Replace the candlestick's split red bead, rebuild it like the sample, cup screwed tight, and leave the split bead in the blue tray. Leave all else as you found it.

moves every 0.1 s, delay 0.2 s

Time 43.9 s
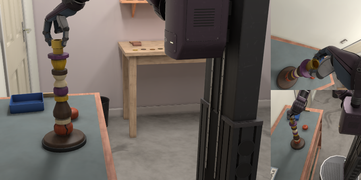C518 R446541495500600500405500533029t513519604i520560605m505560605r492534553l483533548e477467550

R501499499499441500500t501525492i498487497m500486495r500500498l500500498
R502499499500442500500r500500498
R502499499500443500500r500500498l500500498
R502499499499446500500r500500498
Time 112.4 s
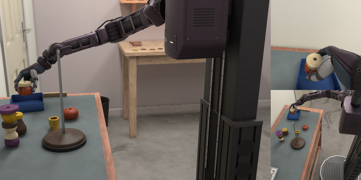C518 R391605570493582443401500512052t513506605i520570605m506571605r492536547l481535542e479551615

R501522498
R501515499
R501510500t502515499i499493499m500493499
Rt501505500i500498500m500498500
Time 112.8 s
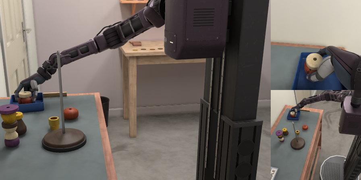C518 R391613570493582443401500512052t513506605i520570605m506571605r492536547l481535542e478556610

Rt500499500i500501500m500501500
Rt499497500i500503500m500503500
Rt499495500i500505500m500505500
Rt499493500i500509500m500509500r500500503l500499503
Rt500496500i500507500m500506500r500499503
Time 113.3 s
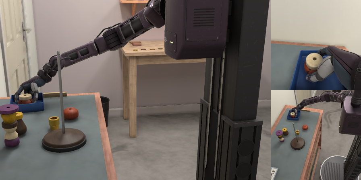C518 R391615570493582443401500512057t513503605i520572605m506573605r492536547l481535542e478557609

Rr500498506l501498505
Rr500500504l500499502
Rr500500503l501498503
Rr500500502
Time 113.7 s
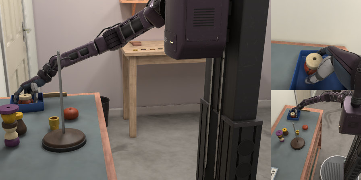C518 R391615570493582443401500512069t513498605i520580605m506580606r492534552l482533547e478557609

Rr500499502l501499502
Rl500500501
Rr500500501
R502495500l500501501
R502489503
R502479507
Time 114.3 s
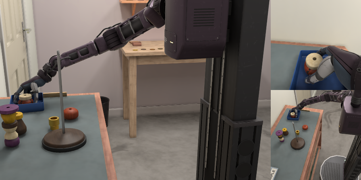C518 R391614570493582443401500512069t513498605i520580605m506580606r492534555l482532549e478557610

R503472509
R507470506500499500500
R513474501500497500500t500497500i500503500m500503500
R524479491500494500500
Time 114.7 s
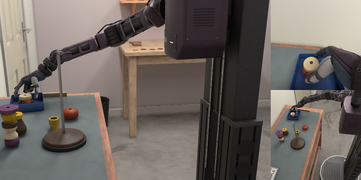C518 R392604573493582443401499512069t513498605i520580605m506580606r492534555l482533550e480551616

R533483483500492500500t500498500
R541486477500490499500
R546489474500489500500
R549494472499488500500
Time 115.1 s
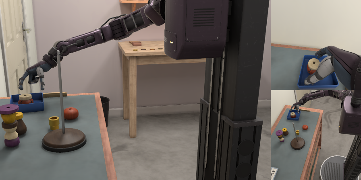C518 R402598569497582443400499504075t513496605i520583605m506583606r492534555l482533550e486546624

R548500472499488500500
R548506472500488499500
R546511473500488499500
R540514476500489500500
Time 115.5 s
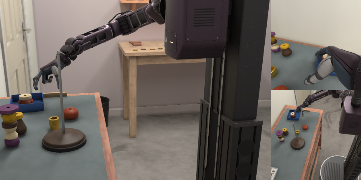C518 R424597558508582444401500486075t513496605i520583605m506583606r492534555l482533550e492543629

R533514480500492500500
R522510487500495499500
R513506492499497499500
R506503496500498500500
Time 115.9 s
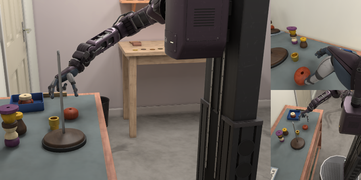C518 R437602551514582445403500475075t513496605i520583605m506583606r492534555l482533550e494546630

R503502497500499500500
hold
hold
R501500499
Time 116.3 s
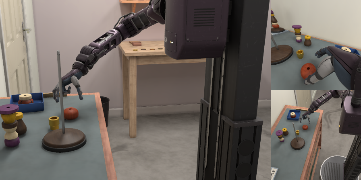C518 R439603549516582445404500473075t513496605i520583605m506583606r492534555l482533550e495546630

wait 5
R500500499
hold
R500500499
hold
hold
R501503498e497498499
R501507496e497501498
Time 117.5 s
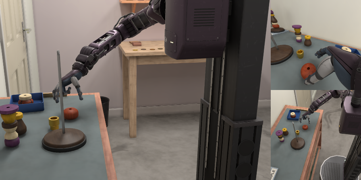C518 R439603549516582445404500473075t513496605i520583605m506583606r492534555l482533550e494546629

R501514494e498509495
R502519492t500504500i500495500m500496500
R502521491
R502520491t500504500i500495500m500496500
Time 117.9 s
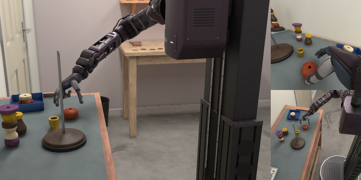C518 R439610547516582445404500473070t513498605i520580605m506581606r492534555l482533550e493549628

R502515493t500504500i500495500m500495500
R502509495t500504500i500495500m500495500
R501504497t500504500i500495500m500495500
R501502498t500504500i500495500m500495500
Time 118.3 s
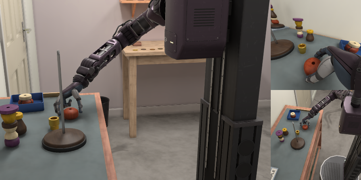C518 R440615545516582445404500473059t513502605i520574605m506575606r492534555l482533550e493554625

R500501499t500504500i500495500m500495500
R500501499t500499500i500495500m500495500
Rt499500500i499500500m500499500
R501500499t500508500i499497500m500497499
Rt500517500i499495500m499495499r500500497l500500498
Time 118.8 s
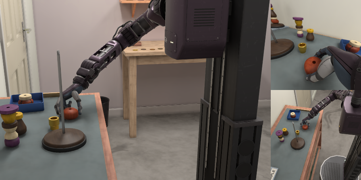C518 R440616545516582445404500473055t513503605i520570605m506571606r492534555l482533550e493555624

Rt501521498i500492499m499492498
Ri500491499l501500498
Ri500490499m500490498r500500498l501501498
Rr500500498
R501495499r500500498l500500498
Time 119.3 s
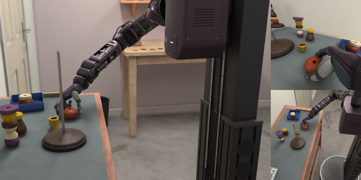C518 R440616545516582445404500473052t513506605i520570605m505571605r492534552l483533547e493555624

R501490499r500500498l500500498
R501481497500499500500
R501473495500498500500r500500498l500500498
R501463488500496500500
R502457481500495500500
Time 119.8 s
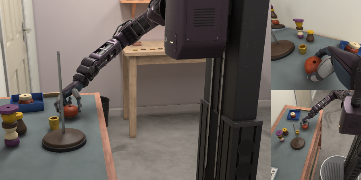C518 R440610544516582445404500472052t513506605i520570605m505571605r492534550l482534545e493552626

R502454477500493500500r499501499l500501499
R502453476500492500500
R502452475500492500500
R502451474500492500500
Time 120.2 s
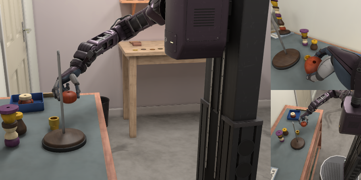C518 R441593537520582446407500464052t513506605i520570605m505571605r492534548l482534543e488547625

R502451474500492500500i499491499r500501499l500501499
R502453475500493500500
R503452475500493500500
R503452474500492500500
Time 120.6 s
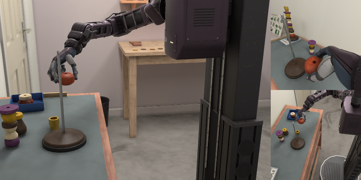C518 R442573527526582449411500454052t513506605i520570605m505571605r491535547l482535543e479543619

R502452474499492500500
R502452474499492500500
R503454473500492500500
R503459472500493500500
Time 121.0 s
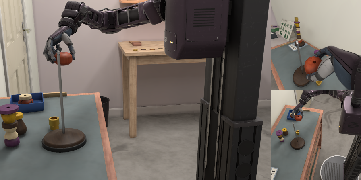C518 R443553517532582452417500445052t513506605i520570605m505570605r491536547l482535542e469538610

R503469467500493500500
R504482465500493500500e482490467
R504495466500494500500e487495473
R503503472499495501500
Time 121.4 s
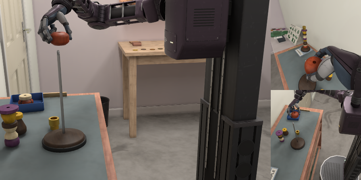C518 R444539505537582456423500436052t513506605i520570605m505570605r491536547l482535542e460533596

R502507482
R502507492500499500500
R502505498
hold
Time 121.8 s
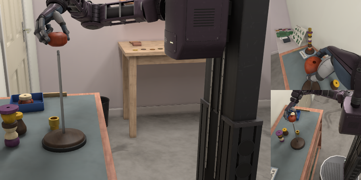C518 R445540495539582458427500432052t513506605i520570605m505570605r491536547l482535542e458533589

R501501499
R501500499
hold
hold
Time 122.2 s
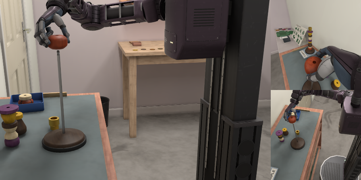C518 R445541495539582458427500432052t513506605i520570605m505570605r491536547l482535542e458534589

hold
hold
R502499499
hold
R502499499
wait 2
R502500499t500519499m500491499r500501500
hold
R503502499501500500500
R502504499
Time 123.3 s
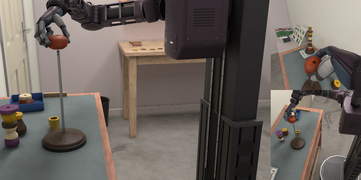C518 R445541495539582458427500432052t513506605i520570605m505570605r492536547l482535542e458534590

R502505499
R501505499
R501505500
R501506500
